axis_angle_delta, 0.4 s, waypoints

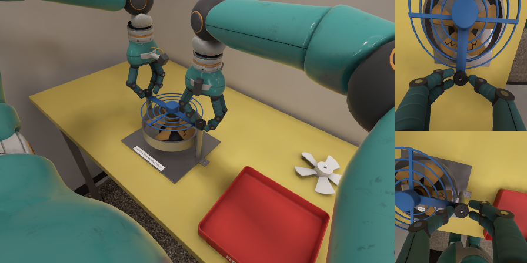R 445 145 141, 0 0 -100, 28 -96 0, 26, tips 0 -21 146, 12 22 146, -12 22 146. L 440 344 141, 1 0 -100, -100 -2 -1, 25, tips 0 22 145, 12 -21 147, -12 -21 147. Base. Camera 111 -101 488, 58 44 -68, 65 -76 7

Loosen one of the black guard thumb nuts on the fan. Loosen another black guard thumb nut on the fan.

right position: 0.0 0.0 0.0; gripper: 2.0; thumb: 0.0 0.1 -0.1; index: 0.0 -0.8 0.0; middle: 0.0 -0.2 0.0
left position: 0.0 0.0 0.0; gripper: 0.3; thumb: 0.0 -2.6 -1.1; index: 0.0 1.9 -0.6; middle: 0.0 2.0 -0.6
